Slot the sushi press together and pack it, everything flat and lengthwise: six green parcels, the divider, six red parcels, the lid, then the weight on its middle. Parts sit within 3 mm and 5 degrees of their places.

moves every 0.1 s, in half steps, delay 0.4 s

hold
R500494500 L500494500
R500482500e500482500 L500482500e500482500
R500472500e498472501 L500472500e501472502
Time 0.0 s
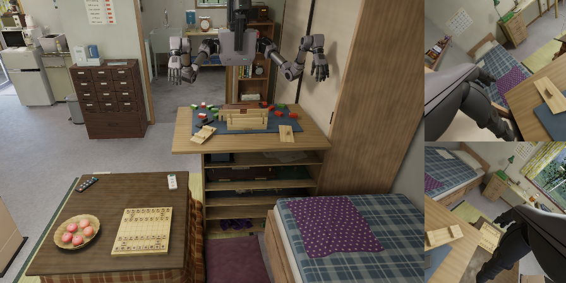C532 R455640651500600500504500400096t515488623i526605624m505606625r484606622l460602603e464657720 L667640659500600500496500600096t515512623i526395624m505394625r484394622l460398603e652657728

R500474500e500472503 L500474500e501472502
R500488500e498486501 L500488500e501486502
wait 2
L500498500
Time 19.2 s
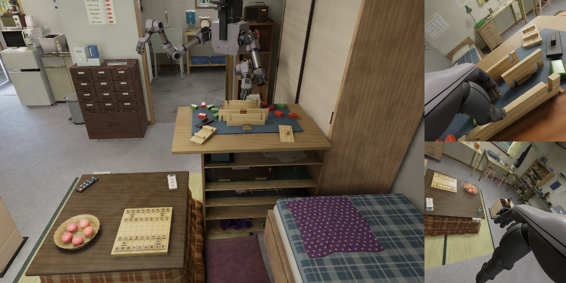C532 R374634811500600500442500418096t515488623i526605624m505606625r484606622l460602603e423651860 L562694710495600500502500600031t515476625i523430625m505430625r489460566l473462559e608690792

L502532409497498497500
L503534414
L502534422497500497500
L502528441
L502520462497500497500
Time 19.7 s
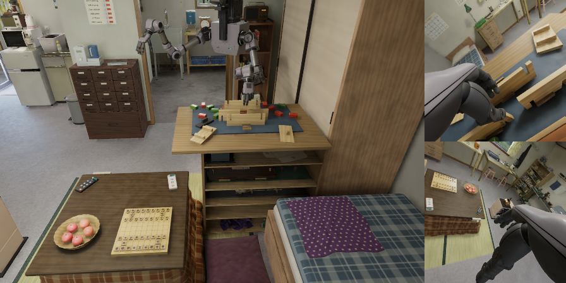C532 R374634811500600500442500418096t515488623i526605624m505606625r484606622l460602603e423651860 L563695688497600501502499600032t515477625i523430625m505430625r489460566l473462559e598683777

L500512482
hold
hold
L500500500
L500504500t500496500i500501500m500502500
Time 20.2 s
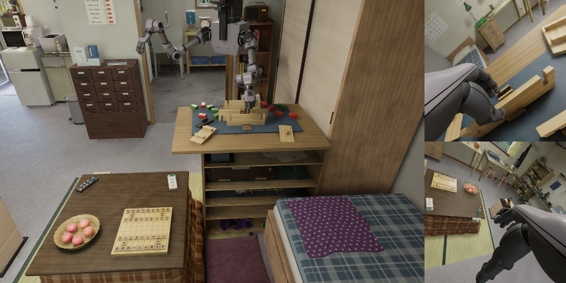C532 R374634811500600500442500418096t515488623i526605624m505606625r484606622l460602603e423651860 L564702669500600501502499600032t515477625i523430625m505430625r489460566l473462559e588677769

L500524500t500493500i500504500m500505500
L500544500m500505500
L500544500t500494500i500504500m500505500
L500532500t500495500i500504500m500505500
L500520500t500495500i500504500m500505500
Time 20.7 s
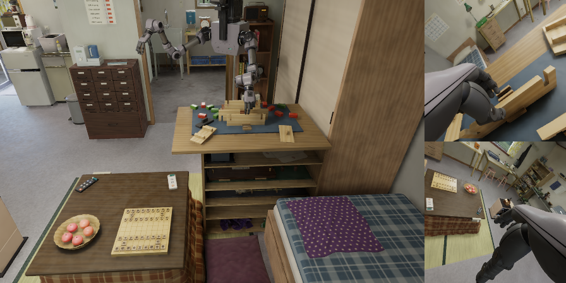C532 R374634811500600500442500418096t515488623i526605624m505606625r484606622l460602603e423651860 L564703669500600500502500600029t515475625i523430625m505431625r489460566l473462559e587677769

Lt500495500i500504500m500505500
L500502500t500494500i500504500m500506500
Lt500494499i500504500m500506499
Lt500499499i500505500m500500499
L500500500i500505500
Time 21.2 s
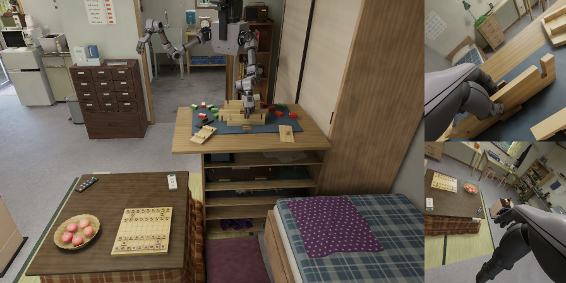C532 R374634811500600500442500418096t515488623i526605624m505606625r484606622l460602603e423651860 L564712669500600500502500600013t515466625i522437625m505439626r489460566l473462559e587679771

L500496500t501489497i500503499m500506498r500500499
L500488500t502479493i500506497m500510496r500500497l500500498
L502472499t503472490i499509496m500513495
L502462499t503475490i499511496r500500497l500500497
L500470500i499511496m500513494r500500497
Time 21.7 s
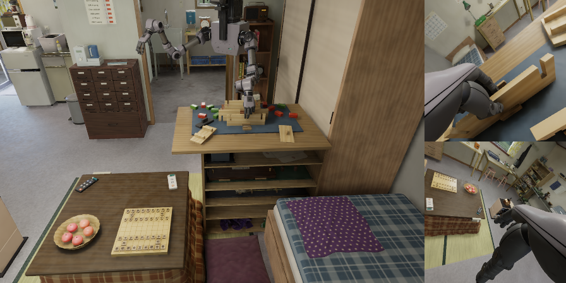C532 R374634811500600500442500418096t515488623i526605624m505606625r484606622l460602603e423651860 L564712669500600500502500600009t515466625i521441626m505441625r489460566l473462559e587679771

Ll500500498
Lr500500497l500500498
hold
Lr500499498l500501499
hold
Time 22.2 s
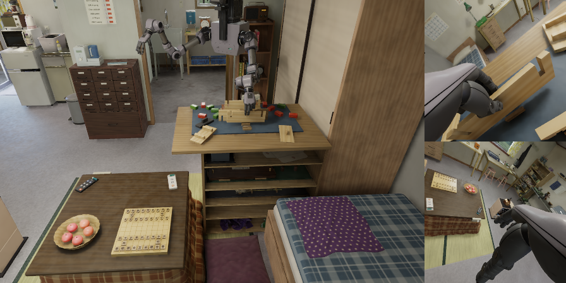C532 R374634811500600500442500418096t515488623i526605624m505606625r484606622l460602603e423651860 L564706669500600500502500600006t515462625i522440625m505442626r489460562l473462556e587678770

Lr500500499l500501500
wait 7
L499484498
L496464501
L482436507497500500500
L465420514496502501500
L441424524494504502500
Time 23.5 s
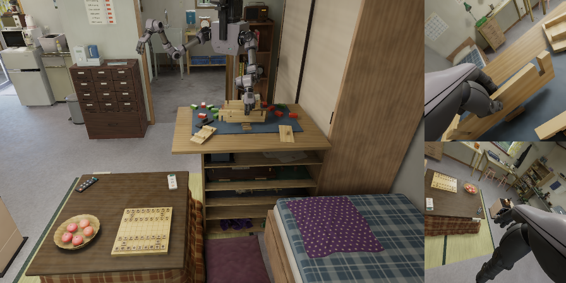C532 R374634811500600500442500418096t515488623i526605624m505606625r484606622l460602603e423651860 L564706669500600500502500600006t515462625i522440625m505442626r488460558l473463554e587677770

L426442534494504502500
L411460541493504504500
L408472546491504505500
L417482560493506504500
L436484576494506502500
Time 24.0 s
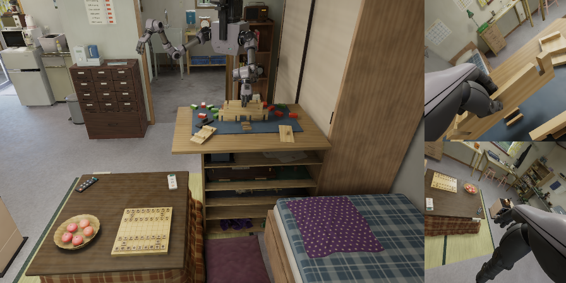C532 R374634811500600500442500418096t515488623i526605624m505606625r484606622l460602603e423651860 L557690672499600497503503600006t515462625i522440625m505442626r488460558l473463554e583676768

L468484590494504502500
L500486599496502501500
L529490596
L546492595500500497500
L556494591502500496500
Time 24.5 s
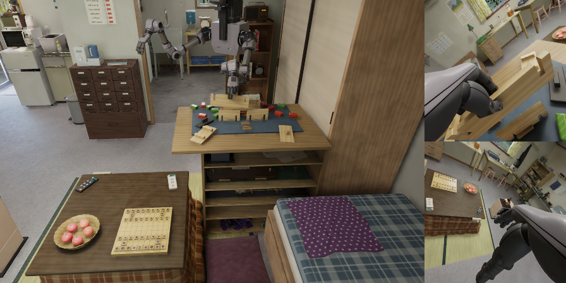C532 R374634811500600500442500418096t515488623i526605624m505606625r484606622l460602603e423651860 L535682687496599489507511599006t515462625i522440625m505442626r488460558l473463554e566682778

L558500587505500496500
L560508586505500496500
L560518586506500495500
L556532581506498495500
L551550575508498494500
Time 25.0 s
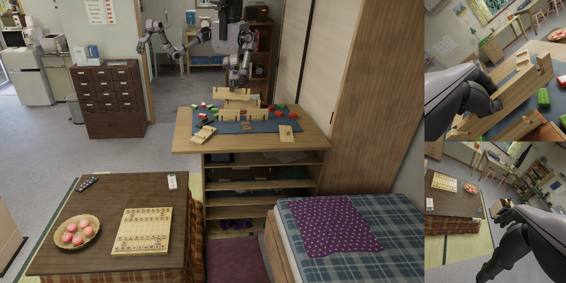C532 R374634811500600500442500418096t515488623i526605624m505606625r484606622l460602603e423651860 L542679713496599486508514599006t515462625i522440625m505442626r488460558l473463554e570693794

L539570559510498494500
L528580539510496494500
L514566520509496495500
L504548507
L500522500502500499500
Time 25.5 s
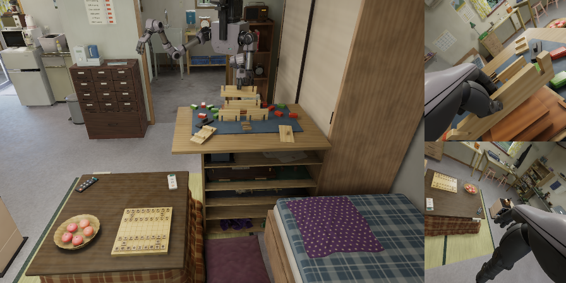C532 R374634811500600500442500418096t515488623i526605624m505606625r484606622l460602603e423651860 L557686735500600491507509599006t515462625i522440625m505442626r488460558l473463554e584700811

hold
hold
hold
hold
L502500499
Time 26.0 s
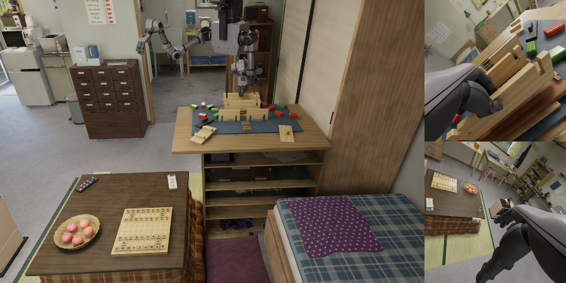C532 R374634811500600500442500418096t515488623i526605624m505606625r484606622l460602603e423651860 L561701741504600497505503600006t515462625i522440625m505442626r488460558l473463554e592702824

L502504499
L500508500
L500510500
L500510500
L500512500
